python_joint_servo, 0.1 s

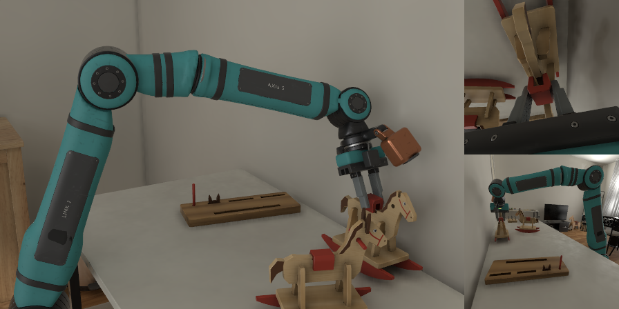R joints 37 15 90 -28 70 81, 612 -546 916, -16 -43 -89, 94 -34 -1, 33. Camera -505 -1079 1410, 72 62 -30, 65 -76 0
arm.servo_j([0.654, 0.257, 1.563, -0.489, 1.214, 1.412])
arm.gripper.move(0.033)

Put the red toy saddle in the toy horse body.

arm.servo_j([0.654, 0.258, 1.572, -0.491, 1.204, 1.417])
arm.gripper.move(0.023)
